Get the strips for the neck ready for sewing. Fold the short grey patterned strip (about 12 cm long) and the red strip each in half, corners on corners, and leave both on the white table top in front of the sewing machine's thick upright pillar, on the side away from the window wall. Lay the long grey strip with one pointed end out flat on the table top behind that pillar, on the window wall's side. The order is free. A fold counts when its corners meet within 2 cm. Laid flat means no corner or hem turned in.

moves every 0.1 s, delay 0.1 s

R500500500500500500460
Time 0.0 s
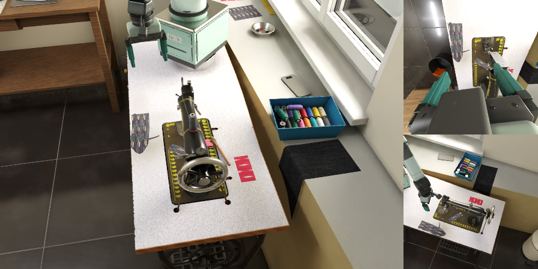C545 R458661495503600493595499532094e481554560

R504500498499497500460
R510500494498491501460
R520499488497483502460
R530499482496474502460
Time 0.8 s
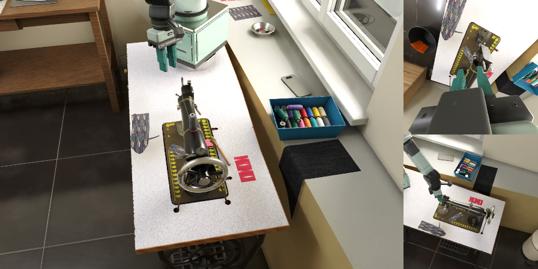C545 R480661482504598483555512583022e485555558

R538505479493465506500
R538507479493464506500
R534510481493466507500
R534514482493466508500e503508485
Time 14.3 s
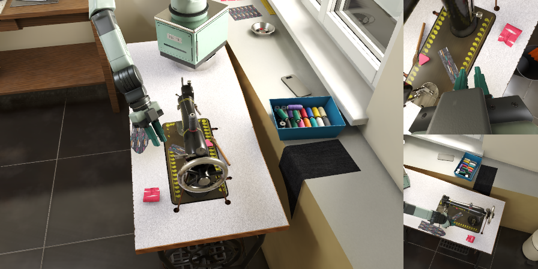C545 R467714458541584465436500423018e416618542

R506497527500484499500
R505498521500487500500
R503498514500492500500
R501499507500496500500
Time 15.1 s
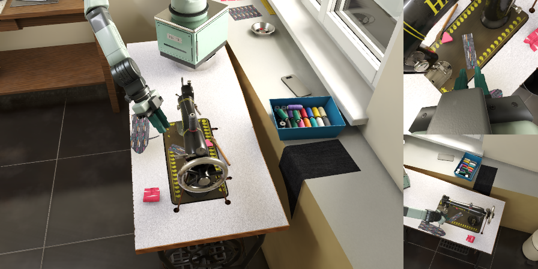C545 R469712469548584475455499411018e411621548

R506513497
R510522495500501500500
R512527492e507519486
R512526493500501500500
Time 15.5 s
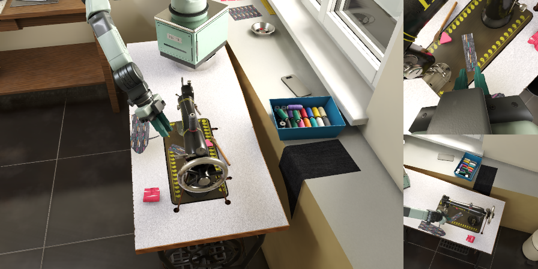C545 R473721467548584475454500411018e414626543

R510522494
R507517496
R504512498
R502509498
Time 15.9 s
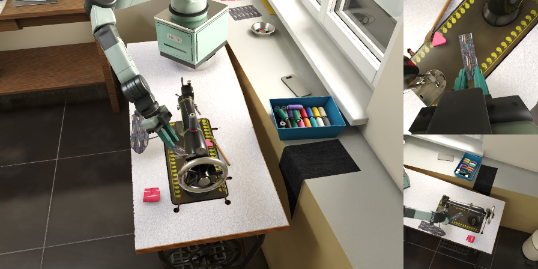C545 R476728466548584474454500411018e416631539

R501508499
R501505500
hold
R500502500500500500497
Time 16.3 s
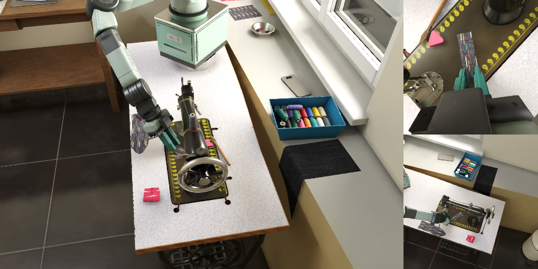C545 R476730465548584474454499411018e417633539

hold
R500502501501500500497
hold
R500502501500500500497
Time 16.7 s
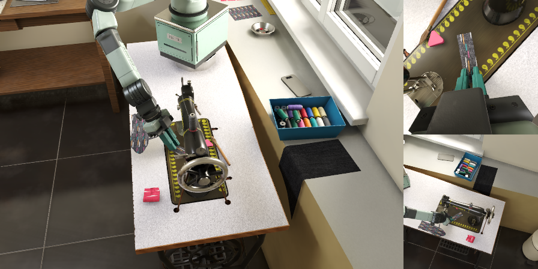C545 R476730465548584475454500411012e417633538

hold
R500502501500500500497
hold
R500502501501500500497
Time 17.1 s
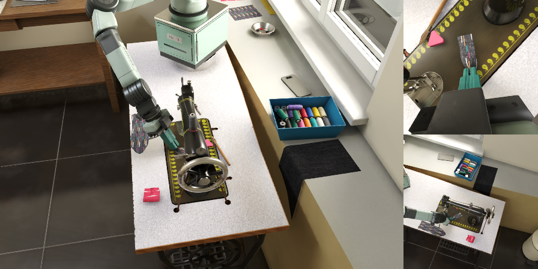C545 R476730465548584474454499411002e416633539

hold
R499498501500501500500
R497490502500503500506
R494477503500505500500
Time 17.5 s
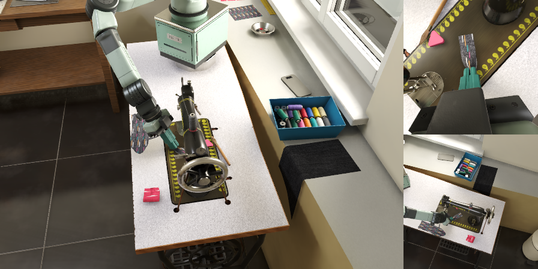C545 R476729466548584474453500412002e416631539

R490464504500508500500
R486458504500511500500
R483458500500513500500
R482466496501515500500
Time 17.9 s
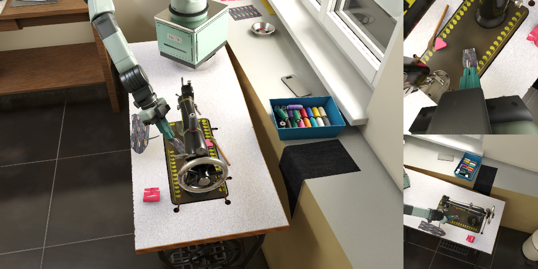C545 R470713467543584467440499420002e416614544

R486478493501516500500
R488488492501517500500
R488492491501518501500
R487493490502519501500
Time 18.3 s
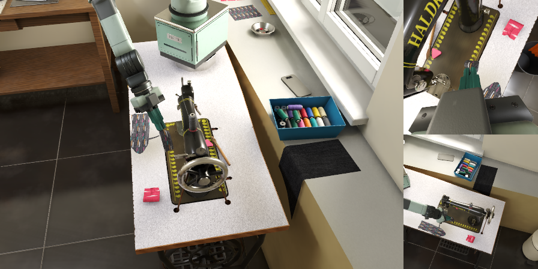C545 R465706464535584460424501435002e422601544

R487493489502519501500
R486493488501518501500
R485494488501518501500
R485494488501518501500
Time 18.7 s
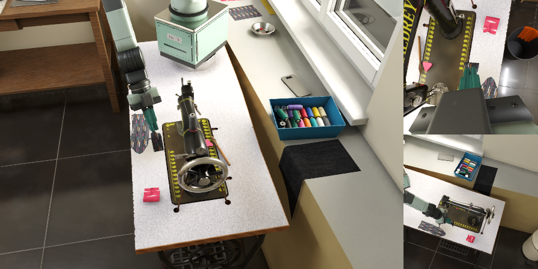C545 R459703458521586453408501460002e434592539

R487494490501517501500
R489495491501515501500
R492497494501510501500
R495498496500506500500
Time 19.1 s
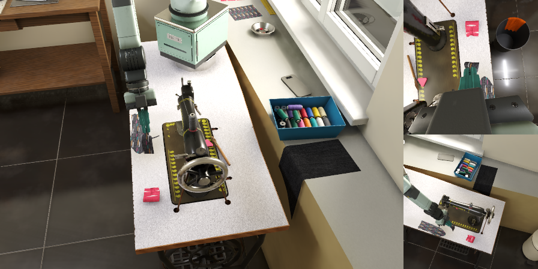C545 R454701455510587451402500480002e444587535

hold
hold
hold
hold
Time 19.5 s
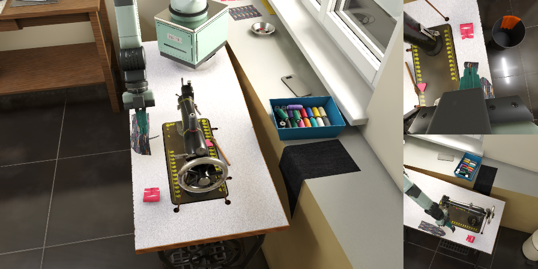C545 R454701454509586450402500482002e445587535

hold
hold
R500508499
R500517498
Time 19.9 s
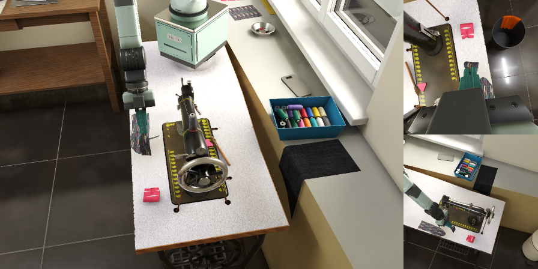C545 R454701454509586450402500482002e445587534

R501527497499500500500
R501531494
R501531490
R502525484
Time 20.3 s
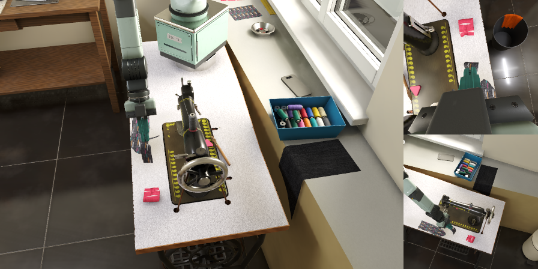C545 R454712452509586450402500482002e445596528

R503521479
R504516478
R503514480
R503510483
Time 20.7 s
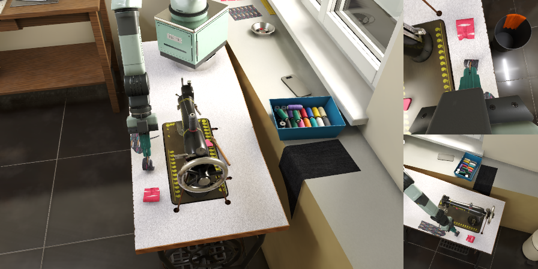C545 R456720444509586450402500482002e447606522

R502506490
hold
hold
hold
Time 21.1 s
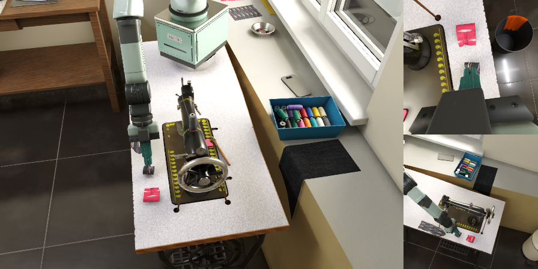C545 R456723440509586450402500482002e447608521

R500506499
R501512498
R502515498499500500500
R501513498
R500511499
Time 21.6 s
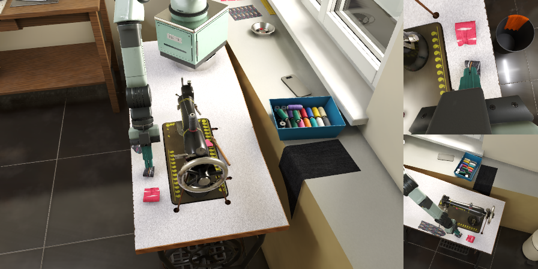C545 R457727440509586449402500482002e448613519

R500509500500500500518
R501506500
hold
hold
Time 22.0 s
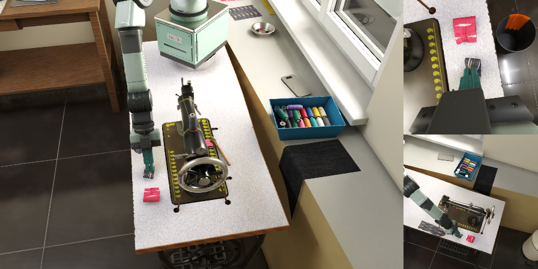C545 R457730439509586449402500482016e448615518

hold
hold
R499492502
R499483506
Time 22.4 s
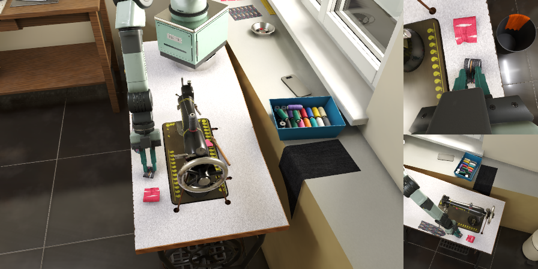C545 R457729440509586449402500482020e448614519

R497475516501500500500
R495473527502500500497
R488474538502501500500
R483479544501502500500
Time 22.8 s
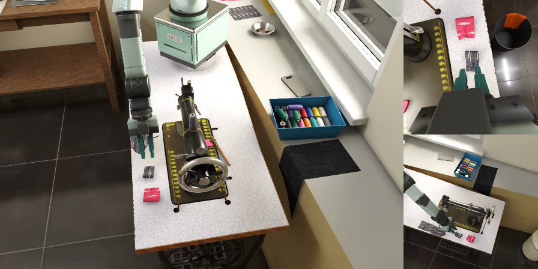C545 R454719450509586450401500483017e446600525

R479485545501503500500
R478489542501503500500
R482493533501502500500
R489495522
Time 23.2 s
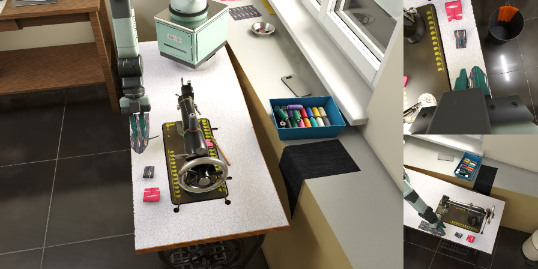C545 R445713467507587451401500487017e441590534

R495497511500501500500
hold
hold
hold
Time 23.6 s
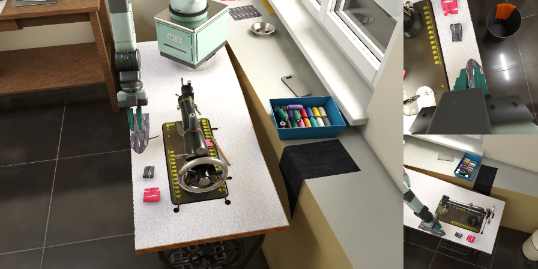C545 R444713470506587451401500488017e440589536

R500507497
R500514494500501500500
R500522491501502500500
R499528488501503500500e511523478
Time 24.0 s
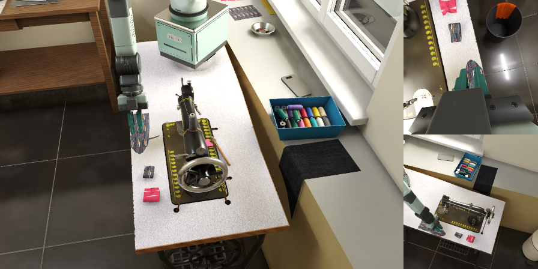C545 R444718468506587451401500489017e441593532

R499528489501503500500e511524479
R500524491500503500500e508521484
R499516494e503515490
R500512495e502511493
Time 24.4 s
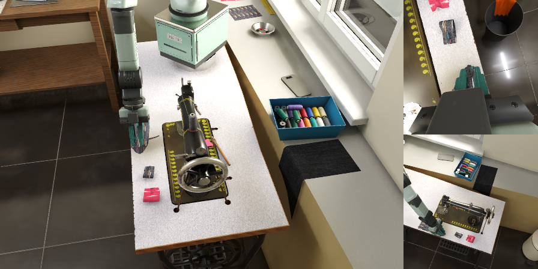C545 R444728464504587452400501493017e444602525

R499509497e501508495
R500509498e500508496
Re500505498
hold
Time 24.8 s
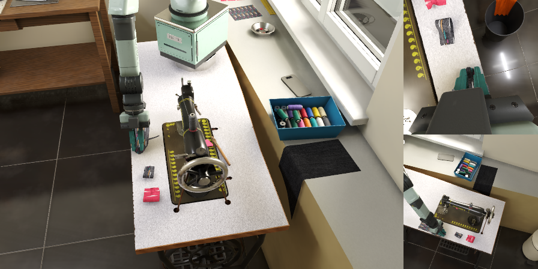C545 R444731463504587451400500493017e444605524

hold
R501502500500500500497
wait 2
R501502501501500500497
hold
